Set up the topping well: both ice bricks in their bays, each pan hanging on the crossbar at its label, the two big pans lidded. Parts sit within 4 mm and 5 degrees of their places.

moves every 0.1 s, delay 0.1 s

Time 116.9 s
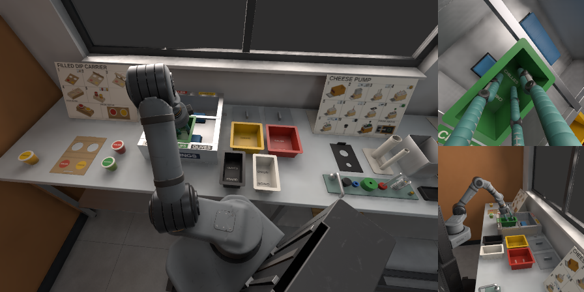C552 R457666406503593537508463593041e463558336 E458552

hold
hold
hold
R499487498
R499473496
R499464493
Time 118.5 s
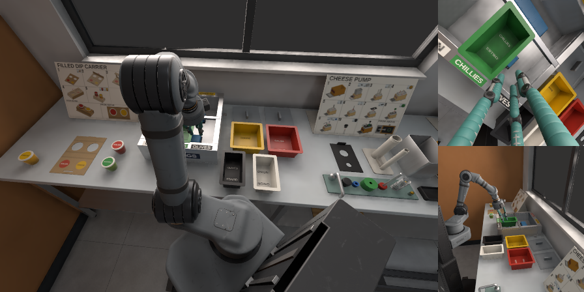C552 R478646385502595530509470595032e474543314 E458552

R541502465494501500500
R540503467494500500500
R540505466494500500500
R539511467495501499500
R538518468495501499500
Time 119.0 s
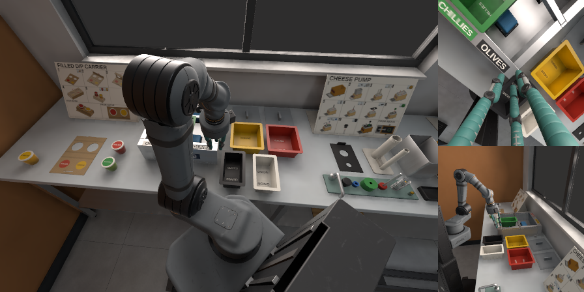C552 R500648366501598521509479597032e479540307 E458552

R535523471495500500500e516505510
R532525474495500500500e520508512
R525521478496500499500e518507509
R517515486
R509509493
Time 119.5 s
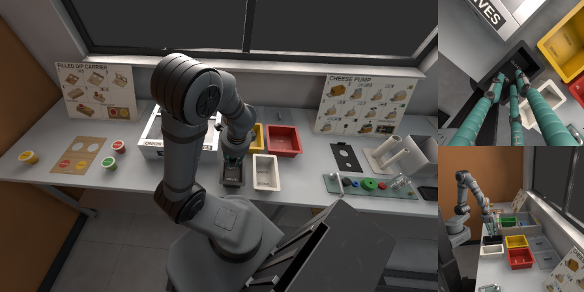C552 R516659352500599515510485598032e488543311 E458552

hold
hold
hold
hold
hold
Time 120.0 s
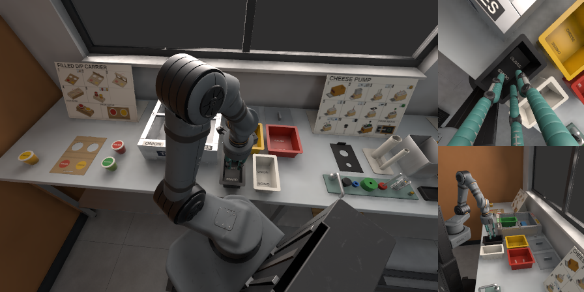C552 R517660351501599514510486598032e489543311 E458552

R500504508
R499509516
R500519515499500500500
R500528508
R500531504
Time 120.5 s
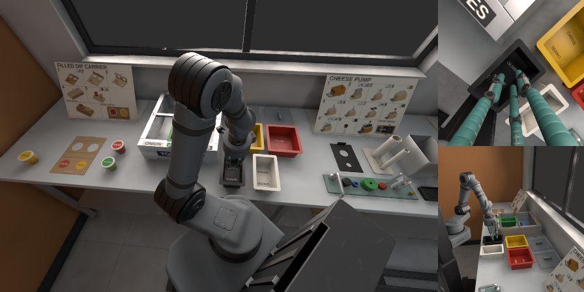C552 R517667356501599513510487599032e493545317 E458552

R500529503
R500523503
R500515503501500500527
R501508501
hold
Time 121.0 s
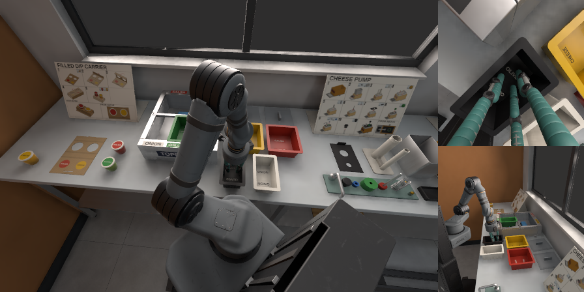C552 R517679358501599513510487599036e499553326 E458552

R500500500
hold
hold
hold
hold
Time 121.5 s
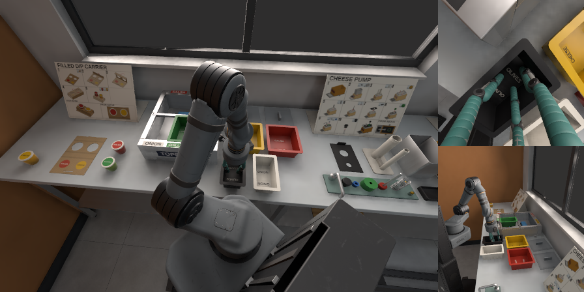C552 R517679358501599514510486599055e500553327 E458552

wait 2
R500486500
R500471501
R499458502
R497451503
R493450509
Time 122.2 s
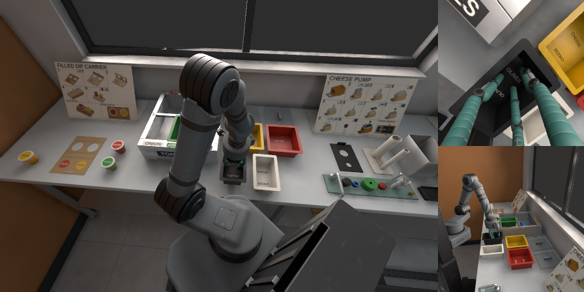C552 R517668358501599514510486599055e494547321 E458552

R487454518
R480464528
R474476536
R470487542499499500500
R469496543
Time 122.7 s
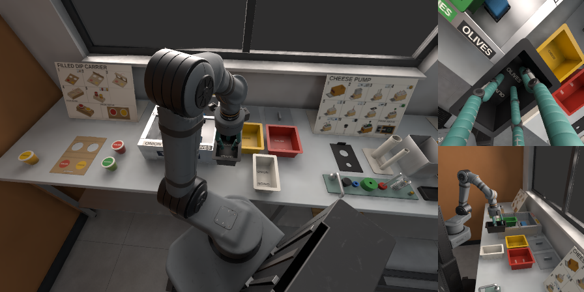C552 R509646370502599514510486599055e484542315 E458552

R468499544
R468500544501499501500
R469500543
R471501540
R477505531
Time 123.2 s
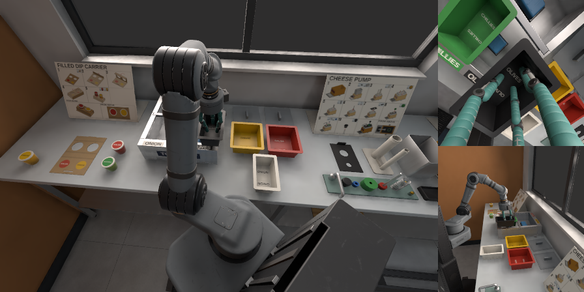C552 R492645393502599512508488599055e482547331 E458552

R485508520
R493505510
R498501504
hold
hold
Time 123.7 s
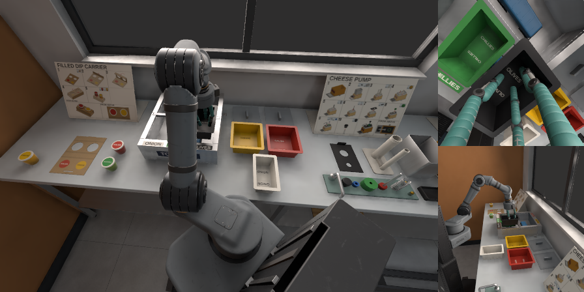C552 R485648403501599513508487599055e480551339 E458552

R501511500
R501522500
R501528500
R501528499499500500500
R501526499
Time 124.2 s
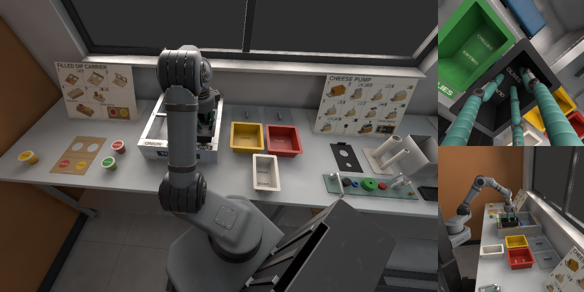C552 R485656403501599513508487599055e480554342 E458552

R501522500
R500516500
R500510500
R501505499
R501501499
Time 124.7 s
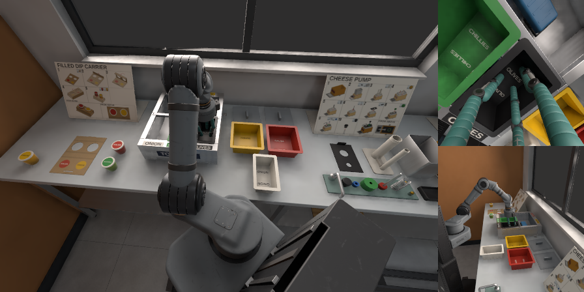C552 R485667403501599512508488599055e480558346 E458552

hold
R501500500500500500479
hold
hold
hold
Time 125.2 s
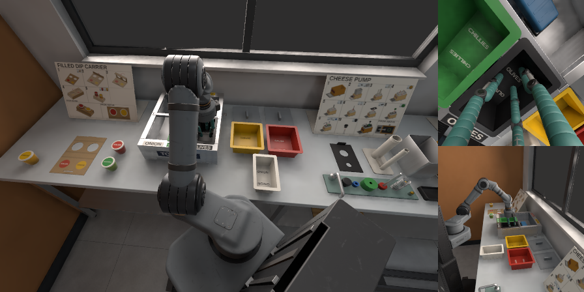C552 R485667403501599512508488599048e480558346 E458552

hold
hold
hold
hold
R500487499
R500473498500500500496
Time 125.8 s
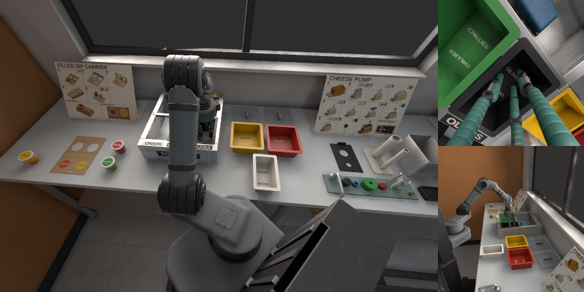C552 R485666402501599512508488599036e480558346 E458552

R500462498
R500460497
R503468496
R508478493500500500500
R520489484501500500500
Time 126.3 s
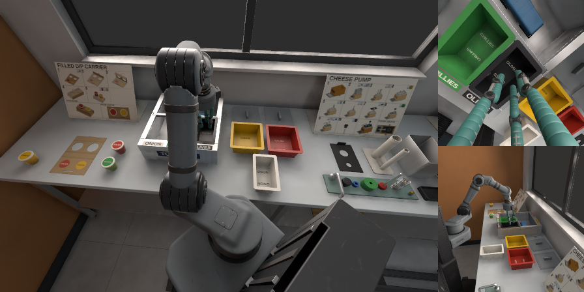C552 R486648401501599513508487599032e480551338 E458552

R531497475501500500500
R537500469502500500500
R541501467502500500500
R541504467502501500500
R542507467502501499500
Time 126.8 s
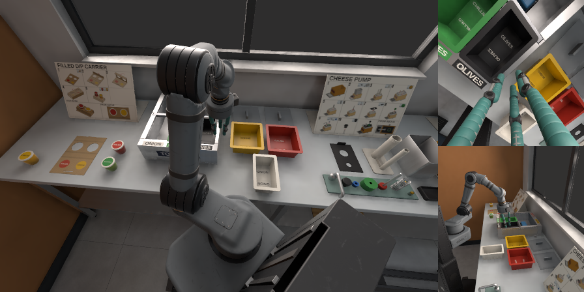C552 R504647386501599517508483598032e486545326 E458552

R542510467
R541511467501500499500e513501489
R541512467502501499500
R540512466502501499500
R541513468501500499500
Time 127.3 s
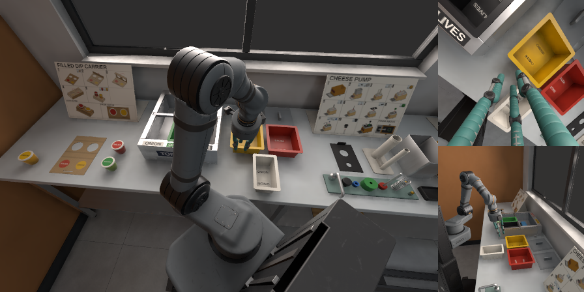C552 R527652368502598522510478597032e493543318 E458552

R541513469501500500500
R539512469502500499500
R537511470502500499500
R529509476
R521507484500501499500
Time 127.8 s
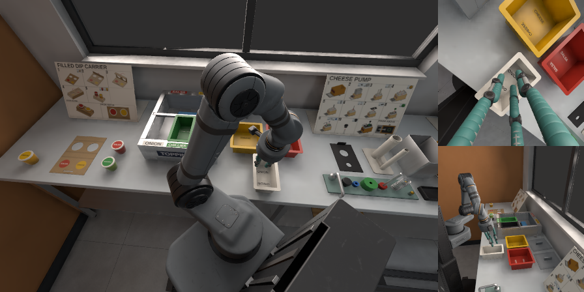C552 R548659351502597526510474596032e506546316 E458552

R511504492500501499500
hold
hold
hold
R500509502
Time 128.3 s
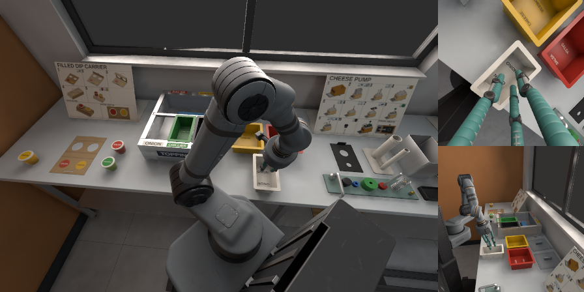C552 R552660348503597526510474596032e510547315 E458552

R500519504
R500525506
R501527507
R501526506
R501523505
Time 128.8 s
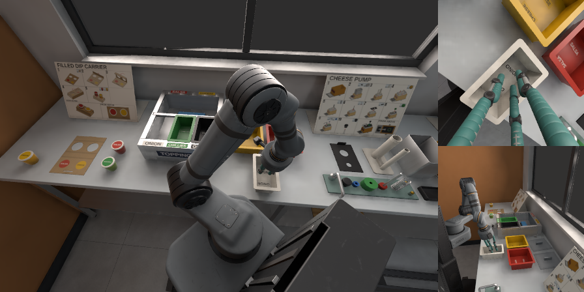C552 R552672350502597526510474596032e517552319 E458552

R501517504
R500512503500500499527
R500506502
hold
hold
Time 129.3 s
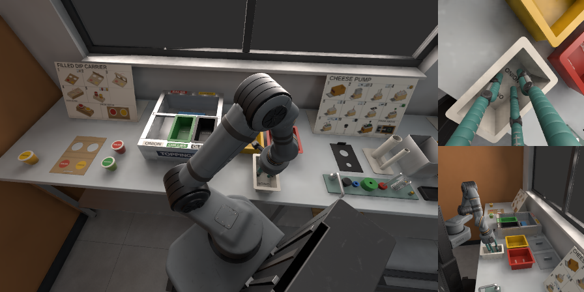C552 R552679352503597525510474596044e521557321 E458552

R501500500
hold
hold
hold
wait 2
R498487501
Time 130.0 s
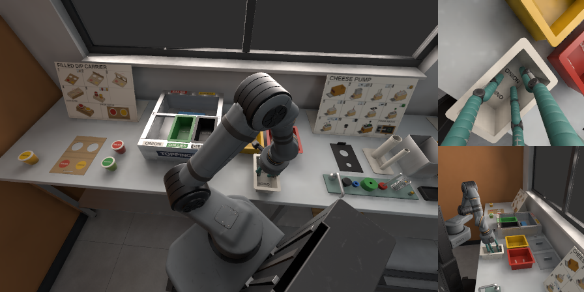C552 R552679352503597525510475596055e521557321 E458552

R495473502
R484466507
R472467513
R463470517
R458473518
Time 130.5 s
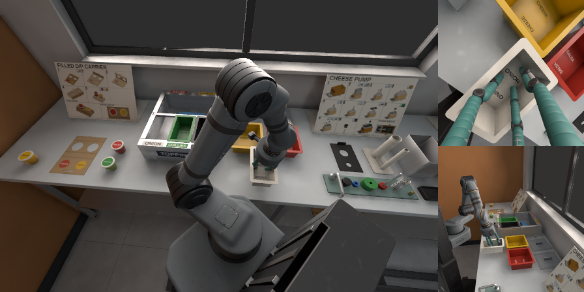C552 R546666355504597526510474596055e510548320 E458552

R458475518
R458475519
R458476519500499501500
R457477519
R455481520
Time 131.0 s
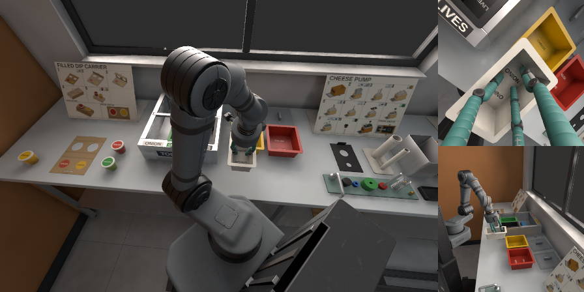C552 R523652365504597525510474596055e489542314 E458552

R453486521
R453492522500500501500
R453497522
R452499521
R451499521500499501500
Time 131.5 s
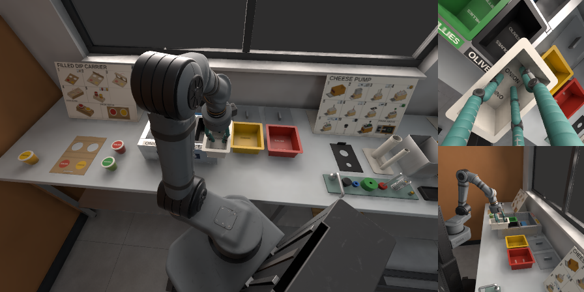C552 R498645377504597525509475596055e480541311 E458552

R452499521
R452500522
R453500522
R453499522
R452499522
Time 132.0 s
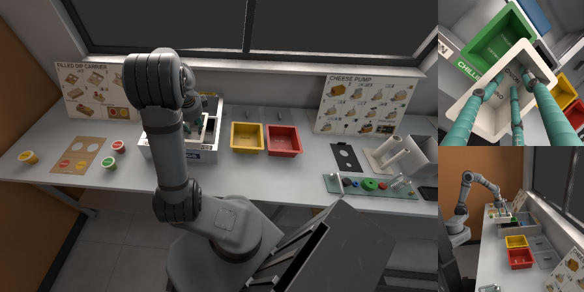C552 R472645389503597524509475597055e472545319 E458552

R452499522
R452500521
R452501521501499500500
R454504521
R457507520
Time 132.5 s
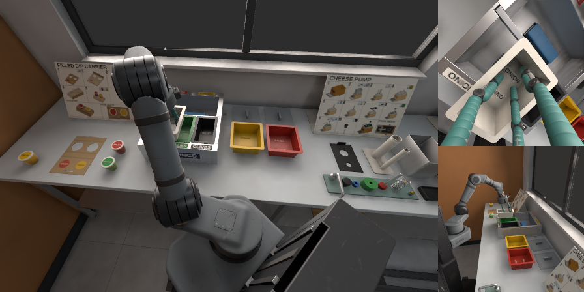C552 R446645401504597525509475597055e461552330 E458552

R468508516
R479507511
R490503505
hold
hold
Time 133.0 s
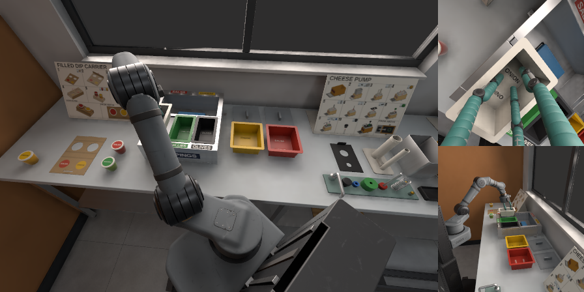C552 R430649408504597525508475596055e452560338 E458552

hold
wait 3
R501499500
hold
hold
hold
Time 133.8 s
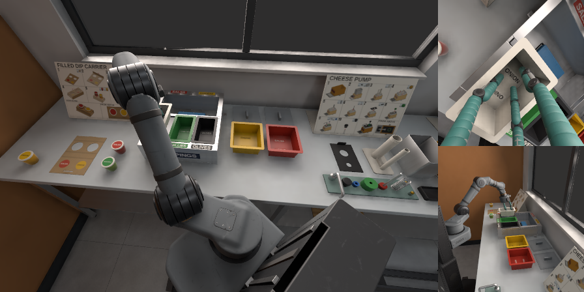C552 R430648408503597525508474596055e453559338 E458552

R500510500
R500520501
R500527501
R499528500
R499525499
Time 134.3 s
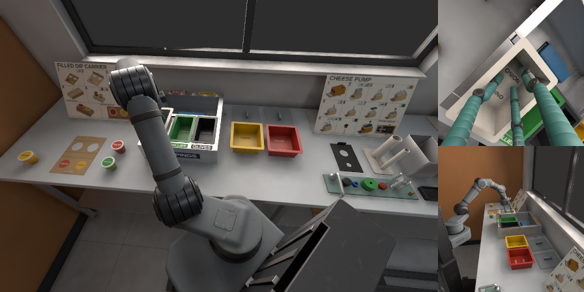C552 R430658408503597525508475596055e451562340 E458552

R500519500
R501515500
R500510500
R500504500
hold
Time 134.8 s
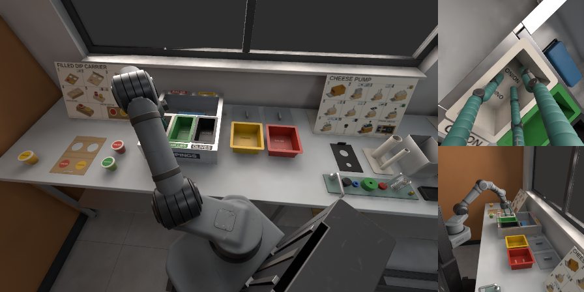C552 R430666408503597525508475596054e450566342 E458552

hold
hold
R500501500500500500479
hold
hold
hold
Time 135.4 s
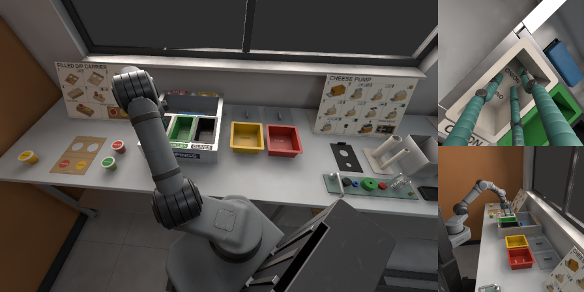C552 R430666408502597525508475596046e450566343 E458552

hold
R500499500
hold
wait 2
R500487499
R500472497500500500540
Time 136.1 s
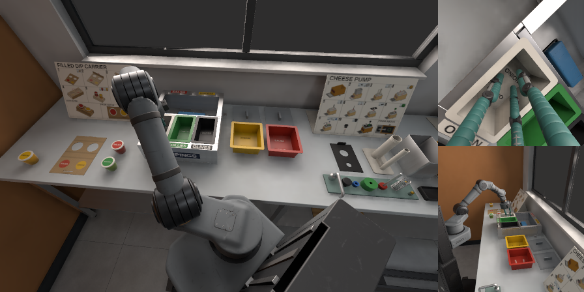C552 R430666408502597525508475596036e450566342 E458552

R500462495500500500540
R500461494500500500540
R503468496500500500540
R511478498500500500540
R526489498500500500540
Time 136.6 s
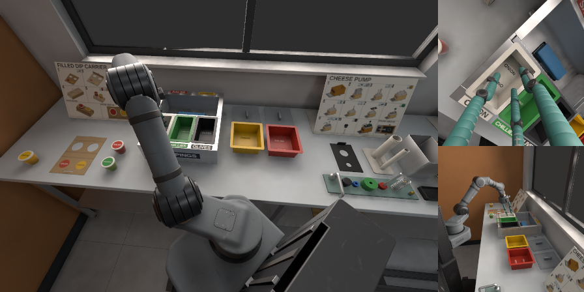C552 R431648406502597526508474596056e453558336 E458552

R540496496501501500533
R549499494502501499500
R552499493502500499500
R553499494502500499500
R555500494502501500500
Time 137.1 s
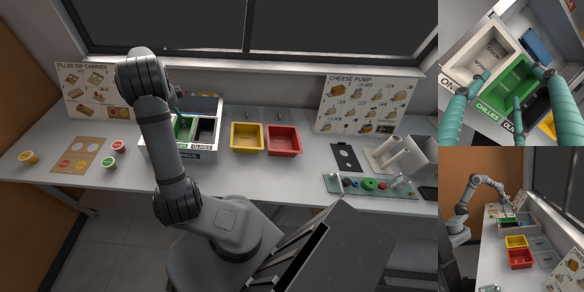C552 R452645404502596529508471595098e464551330 E458552

R555500494502501500500
R554499494502500499500
R554499494502500499500
R554499494502501499500
R554499495503501499500
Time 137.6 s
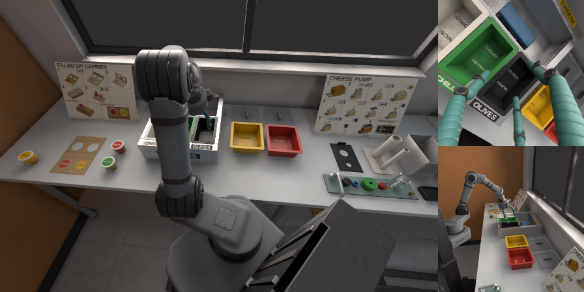C552 R481645400503594534509466594098e477545324 E458552

R554499495
R554500494502500500500
R554501494502500500500
R552509494502500499500
R549517495502500499500e523508511
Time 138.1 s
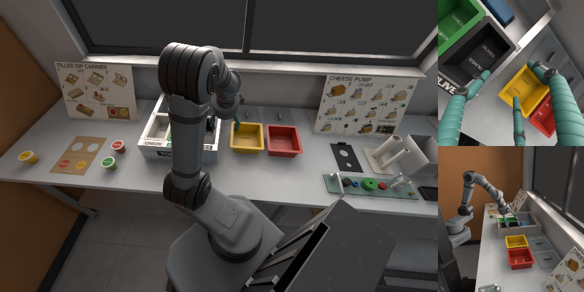C552 R511645397503592538509462592098e488543324 E458552

R545525495502501499500e526512515
R539528495502500499500e528515513
R531524497502500499500e522513509
R522517498e516510506
R510508498e508504504
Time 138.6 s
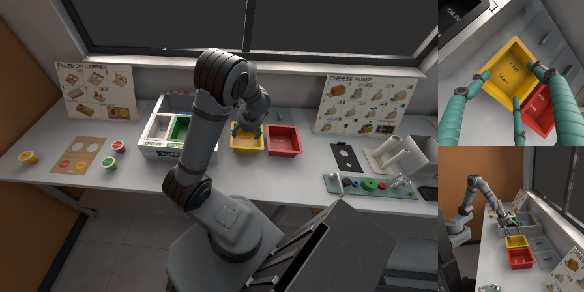C552 R533657394503591541509459591098e502550330 E458552

hold
R500500500
hold
R500502501
R500509505
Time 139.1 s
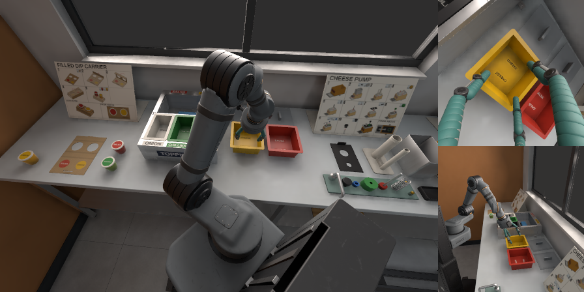C552 R536659394504591542509458590098e505550332 E458552

R500517509
R501524512
R502527512
R501525512
R501522511
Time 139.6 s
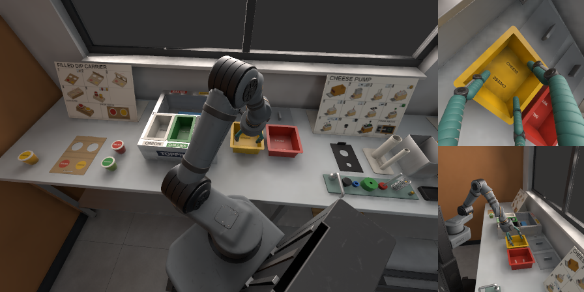C552 R537669398504591541509459591098e508557338 E458552

R501517509
R501512506501500500523
R500506503
hold
hold
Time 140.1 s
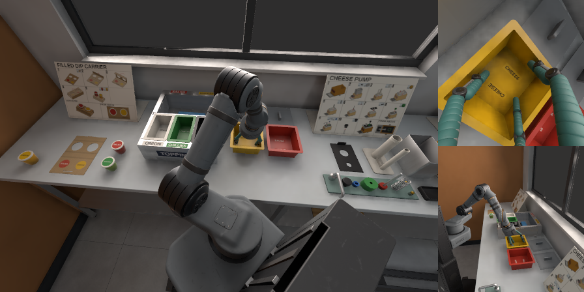C552 R537677402504591542509458590103e511564342 E458552

hold
hold
hold
hold
R500486500
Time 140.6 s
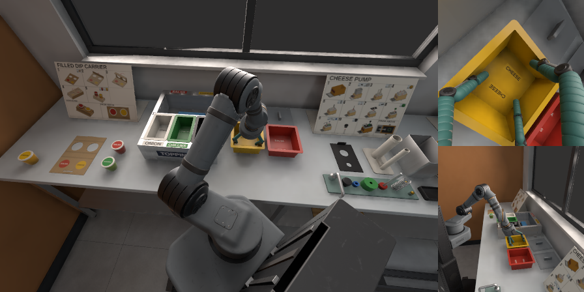C552 R537677402504591542509458590116e511565342 E458552

R498472501
R493461505
R487455510
R481455515
R476458519
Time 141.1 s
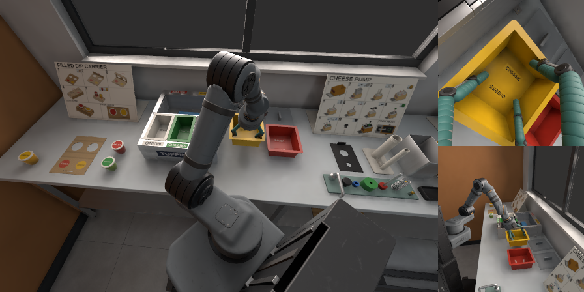C552 R534662405504591542509458590116e506553340 E458552

R470464522
R467470526
R463481529
R460490532
R458495533
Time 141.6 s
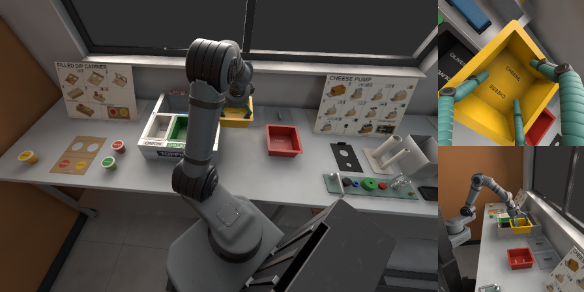C552 R518644417504591542509458590116e496548339 E458552

R458498532
R458499532
R459499532
R460500531501500501500
R463503528
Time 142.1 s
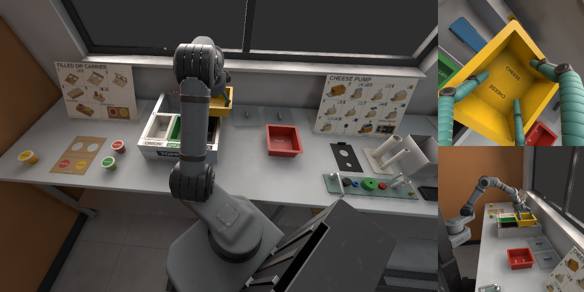C552 R495643435504591541510458590116e486554350 E458552

R472506522
R481507515501500500500
R491504508
hold
hold
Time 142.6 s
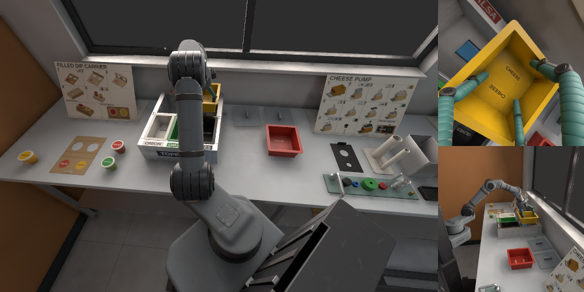C552 R482646446504591541510458590116e480561358 E458552

hold
hold
R500502499
R501511499
R501520500
